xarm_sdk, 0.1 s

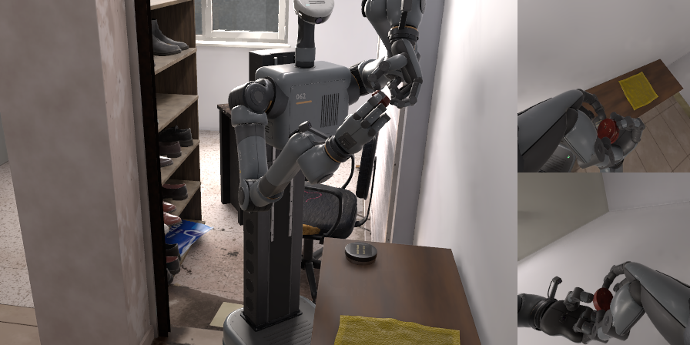R 622 -201 1355, 14 76 63, 80 -47 38, 22, tips 17 20 108, 26 72 109, 6 45 63, -14 43 56. L 618 -199 1353, -9 -75 -66, -62 -47 62, 19, tips 16 -21 109, 26 -68 110, 6 -45 64, -14 -43 57. Camera 1451 -1014 1631, -80 48 -37, 51 86 1
right.set_servo_cartesian([621.6, -201.3, 1354.9, 31.1, -42.3, -142.3])
right.set_gripper_position(194)
right.move_thumb(16.7, 20.2, 107.9)
right.move_index(26.3, 72.4, 109.4)
right.move_middle(5.6, 45.0, 63.3)
right.move_ring(-13.6, 43.1, 56.4)
left.set_servo_cartesian([617.5, -199.4, 1353.4, 136.5, -25.0, -30.8])
left.set_gripper_position(165)
left.move_thumb(15.6, -21.1, 109.4)
left.move_index(25.9, -68.1, 109.9)
left.move_middle(5.6, -44.5, 64.0)
left.move_ring(-13.6, -43.2, 56.5)

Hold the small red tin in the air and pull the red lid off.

right.set_servo_cartesian([621.2, -211.6, 1347.1, 30.8, -42.4, -142.3])
right.set_gripper_position(61)
right.move_thumb(21.1, 39.6, 101.6)
right.move_index(24.3, 52.7, 100.4)
right.move_middle(5.6, 44.9, 63.2)
right.move_ring(-13.5, 43.2, 56.4)
left.set_servo_cartesian([619.6, -195.4, 1356.9, 136.4, -25.2, -30.5])
left.set_gripper_position(0)
left.move_thumb(19.8, -44.4, 99.1)
left.move_index(24.0, -46.7, 97.2)
left.move_middle(5.6, -44.5, 64.6)
left.move_ring(-13.5, -43.2, 56.4)
